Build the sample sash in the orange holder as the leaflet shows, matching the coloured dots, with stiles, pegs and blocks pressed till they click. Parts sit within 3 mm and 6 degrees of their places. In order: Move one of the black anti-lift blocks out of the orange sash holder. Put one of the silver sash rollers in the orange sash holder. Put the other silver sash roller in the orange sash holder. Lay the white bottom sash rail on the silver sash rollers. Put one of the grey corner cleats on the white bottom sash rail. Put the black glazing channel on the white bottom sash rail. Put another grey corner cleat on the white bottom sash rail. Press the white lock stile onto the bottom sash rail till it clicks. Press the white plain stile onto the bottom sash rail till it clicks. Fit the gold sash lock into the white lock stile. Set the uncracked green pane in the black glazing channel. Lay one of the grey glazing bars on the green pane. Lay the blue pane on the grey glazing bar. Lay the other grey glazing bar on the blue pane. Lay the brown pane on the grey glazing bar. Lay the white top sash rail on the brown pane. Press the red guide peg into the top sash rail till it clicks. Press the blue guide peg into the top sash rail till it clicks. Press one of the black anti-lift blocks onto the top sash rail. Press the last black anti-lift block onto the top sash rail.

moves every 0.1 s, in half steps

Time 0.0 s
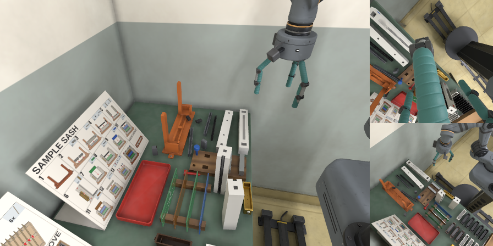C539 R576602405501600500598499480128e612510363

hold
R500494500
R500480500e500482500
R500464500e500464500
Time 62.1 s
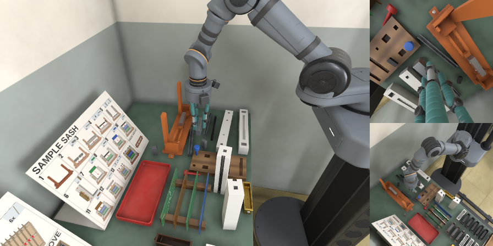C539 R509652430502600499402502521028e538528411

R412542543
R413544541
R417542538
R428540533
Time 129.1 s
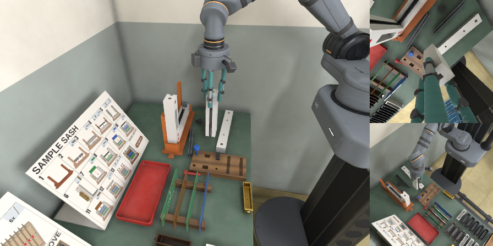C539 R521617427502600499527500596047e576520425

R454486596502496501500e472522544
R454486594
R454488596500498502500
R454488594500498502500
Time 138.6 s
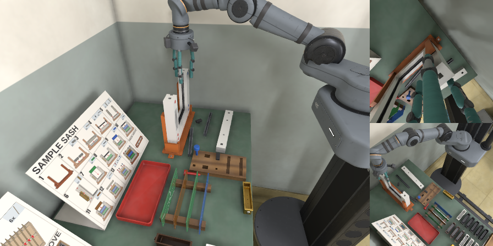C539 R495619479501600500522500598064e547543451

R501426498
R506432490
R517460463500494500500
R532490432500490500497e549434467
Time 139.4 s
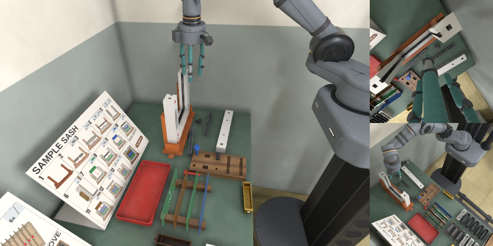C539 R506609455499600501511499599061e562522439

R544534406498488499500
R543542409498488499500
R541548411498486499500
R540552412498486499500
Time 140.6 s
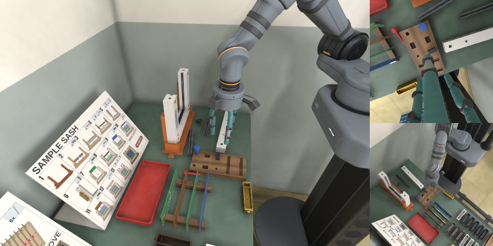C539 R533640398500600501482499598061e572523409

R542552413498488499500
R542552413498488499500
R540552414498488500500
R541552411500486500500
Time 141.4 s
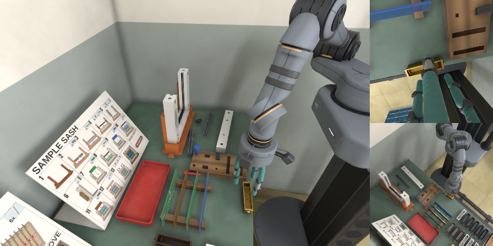C539 R550662362500600501465499594061e571536381

R514516472e496510474
R504506491e499500494
hold
hold
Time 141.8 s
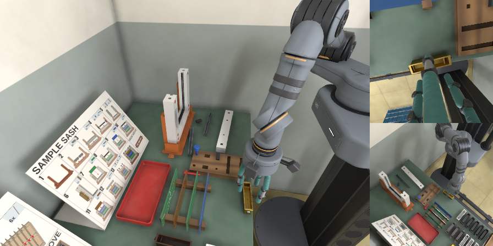C539 R552664359500600501464499593061e570537378

hold
hold
R500514500500498500500
R500530500
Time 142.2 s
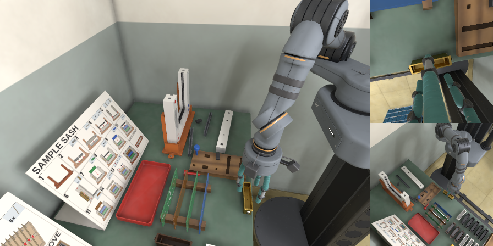C539 R552665359500600501463500593061e570538377

R500538500
R498532500
R498518500
R500506500
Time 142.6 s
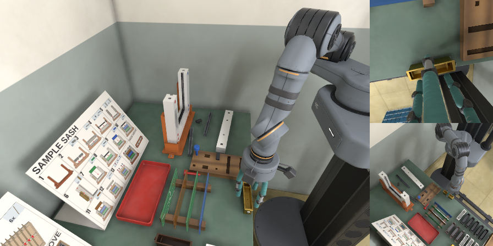C539 R551672359501600501463499593061e568543376

hold
R500500500500500500460
R500500500500500500460
R500500500500500500460
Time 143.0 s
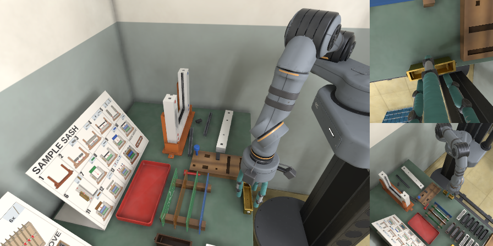C539 R551672359500600501463500593053e568543376

R500498500500500500460
R500498500500500500460
R500500500500500500460
R500500500500500500490
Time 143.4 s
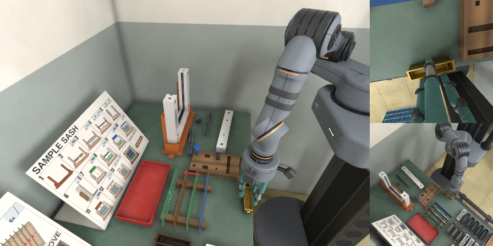C539 R552672359500600501463499593041e568543376

R500500500500500500490
R500500500500500500490
hold
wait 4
Re482488486
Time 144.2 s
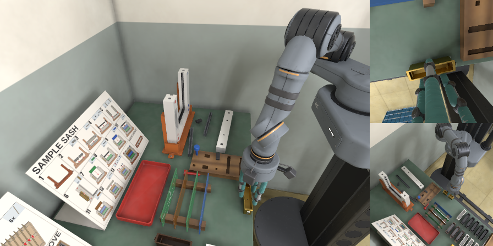C539 R552672359500600501463500593041e568543376

Re471484476
hold
R500502500e467488469
hold
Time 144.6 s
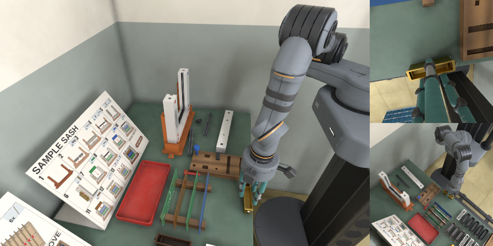C539 R552672359500600500463500593041e562541370

hold
hold
hold
hold
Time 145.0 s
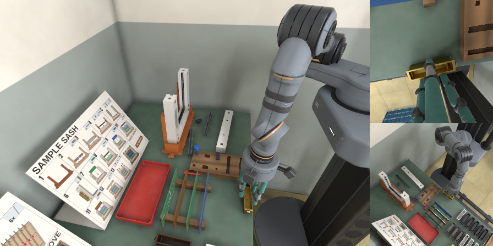C539 R552672359500600500463500593041e561540369

R500474500
R500446500
R497438505495504503500
R491450513492508508500
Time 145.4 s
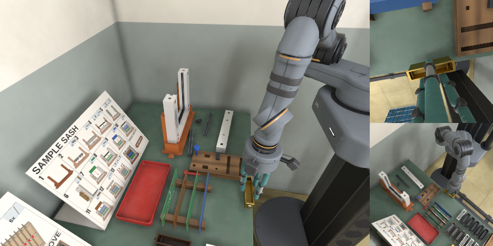C539 R551662359498600498465501594041e564532373

R484468518487514516500
R478480520482520519500
R479486522479522522500
R477486524479522524500e539498548
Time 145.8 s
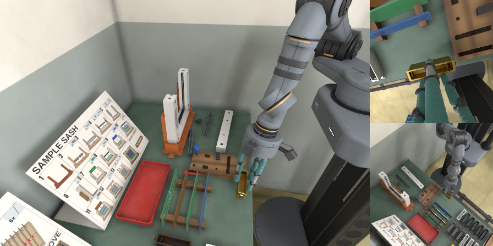C539 R547658364483598486478510597041e575530386

R477488524481522523500e501486518
R463486534482526525500e492488517
R467486533479524522500e499500527
R479486530478522520500
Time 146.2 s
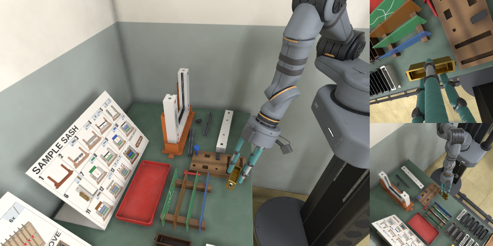C539 R541655370464590476492522597041e575529391

R476484529478522520500
R472484528478522520500
R470486530478522520500
R473486532478522520500
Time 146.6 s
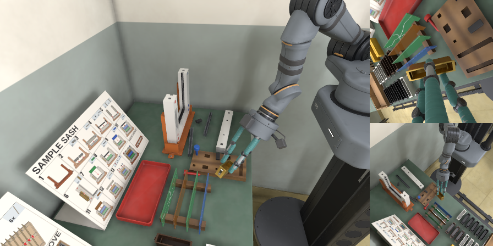C539 R535652376447579470503538593041e577533398

R473486532478522520500e492532525
R471484534478524520500e485536520
R468484537478524520500e487536524
R468482537480524519500e495536522
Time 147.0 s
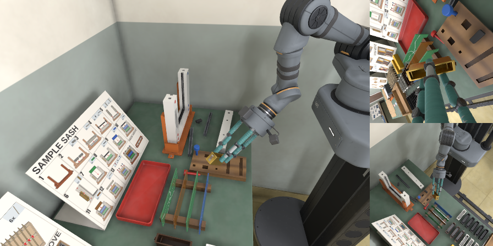C539 R529648383431565469513553584040e575540403

R471482538481524521500e497536519
R469480539481526521500e493540512
R469482541483526521500e499540511
R468482543485526520500e501536504
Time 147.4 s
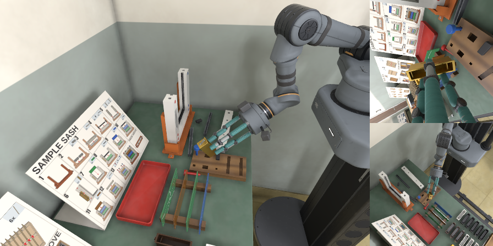C539 R522644392417550475519566572040e574548407

R468480543487528522500e503536497
R466480544487530522500e506536490
R466480544489528521500
R468490545491528521500e499546486
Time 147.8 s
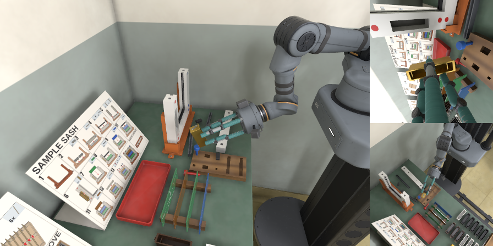C539 R515640401407535490522576562040e575555406

R468492545491528523500
R468498543492528525500e497558480
R470500543494528526500e495562481
R470502545496528526500
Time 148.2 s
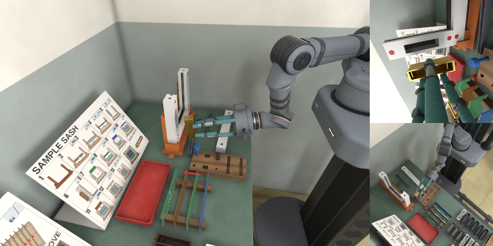C539 R508640411402517509519582553040e574567403

R472502542496524526500
R474502537496520524500
R472502528498514517500
R469502518499508511500
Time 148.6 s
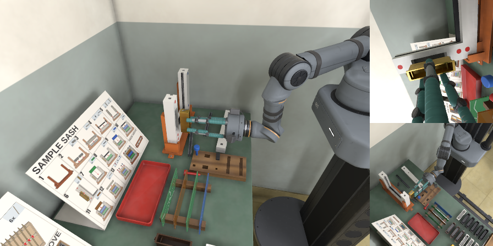C539 R502640418402502521512586550041e575579402

R480500509499504504500e461510491
hold
hold
hold
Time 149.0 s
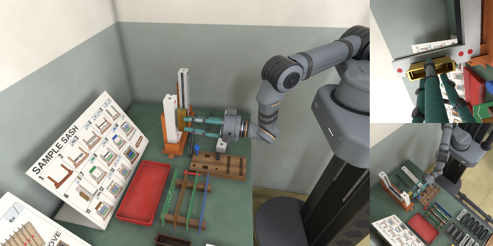C539 R500640419403501523512586549041e570580401

hold
hold
R492502502
R490502502502500500500
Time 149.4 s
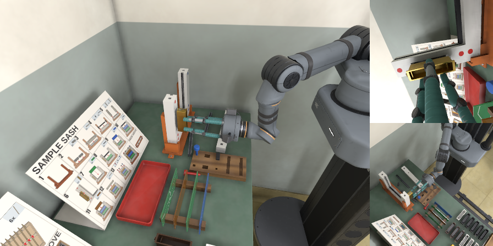C539 R499640419403501523512586549041e570580402

R490500502e484500500
R490500502e481498499
R490500502e485500500
R492500502e487502499
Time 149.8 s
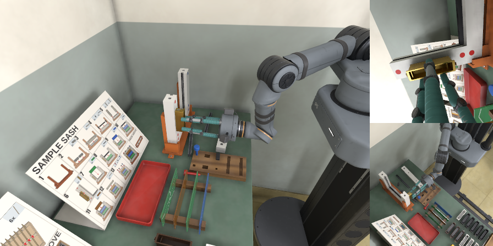C539 R497641420403501523512586550041e567580402

hold
hold
hold
hold
R490500502
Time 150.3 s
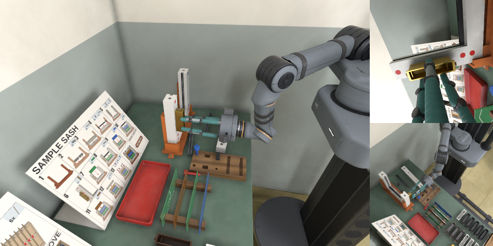C539 R497641420403501523512586550041e566581401

R479500505
R473500507
R475500506
R484498504
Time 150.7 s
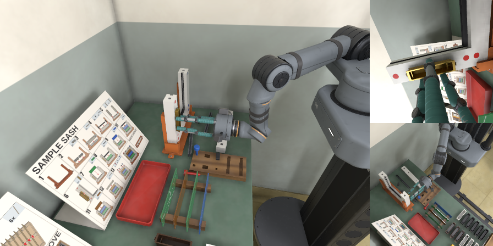C539 R492641421403501523512586550041e563581404

hold
hold
hold
R500500498500500500510
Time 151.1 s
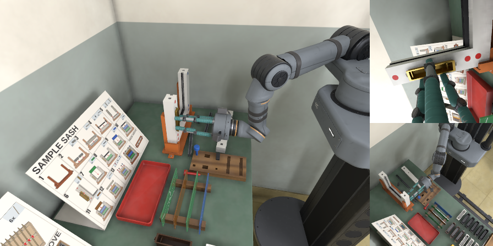C539 R491640421403501523512586550041e563580404

hold
hold
hold
hold
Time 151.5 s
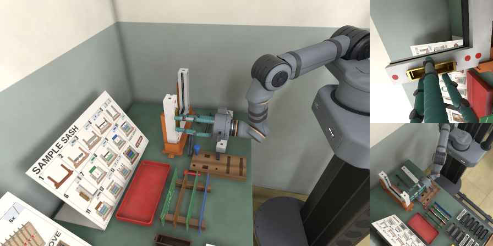C539 R491640421403501523512586550051e563580404

hold
R502500501
R514500499
R522500497
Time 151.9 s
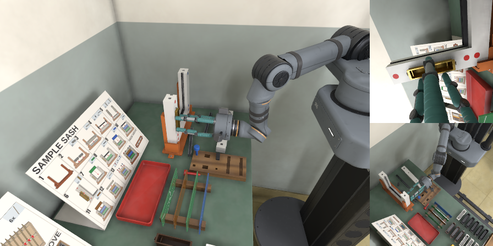C539 R493641421403501523512586550051e563580403

R517500504
R505500511
R499502511
hold
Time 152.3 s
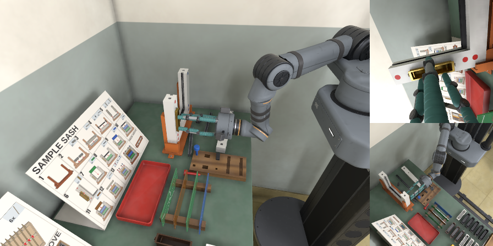C539 R494641422403501523512586550051e564580404

hold
R500500500500500500463
R500500500
hold
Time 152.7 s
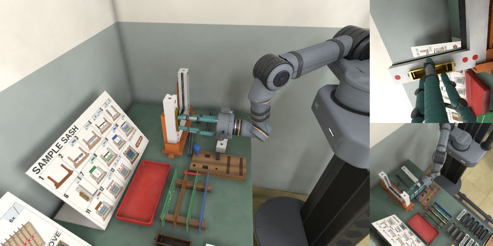C539 R494641422403501523512586550040e564580405

hold
hold
hold
hold
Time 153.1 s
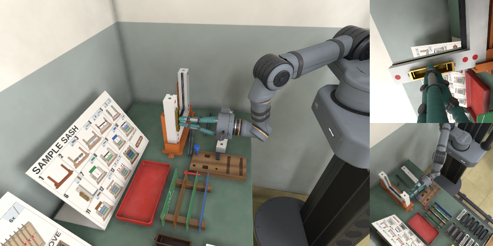C539 R495641422403501523512586550014e564580405

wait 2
R494500501
R490500502
R488500503
R488500501
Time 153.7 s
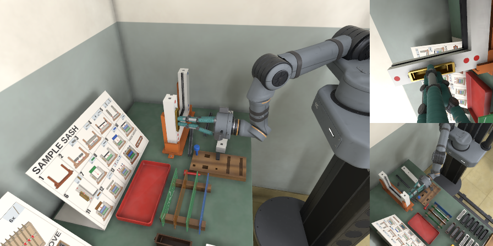C539 R493641423403501523512586550014e563580405

R488500503
R488500503
hold
hold
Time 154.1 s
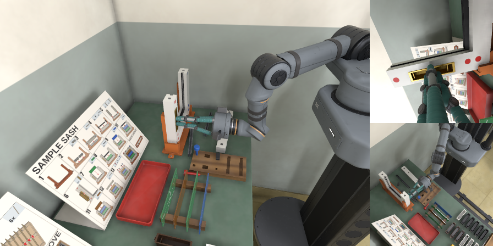C539 R492641423403501522512586550014e562581406

R514500497
R533500492
R543500489
R539500492e515506484
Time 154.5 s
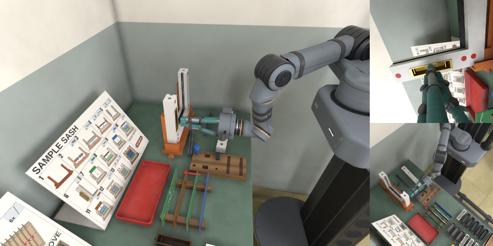C539 R497641422403501522513586550014e566580404

R522500497e506502490
R506502499e503502495
Re500500498
hold
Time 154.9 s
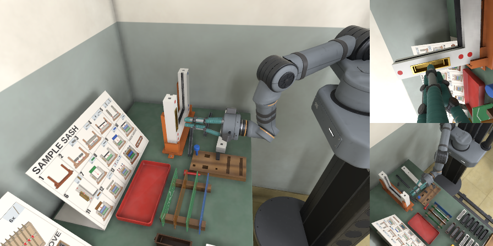C539 R500641421403501523513586550014e567581402

hold
R499504486504496491517
R499508473506490482500
R499508463508486475500
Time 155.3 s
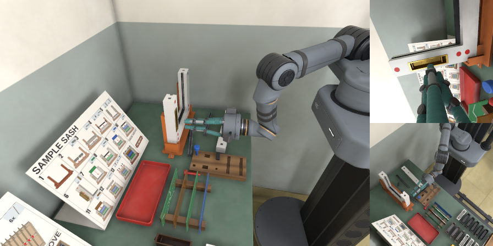C539 R500641418402507519516584552020e565577401

R498510459511486470500
R499512455513484468500
R498512453513484470500
R499512455513482470500
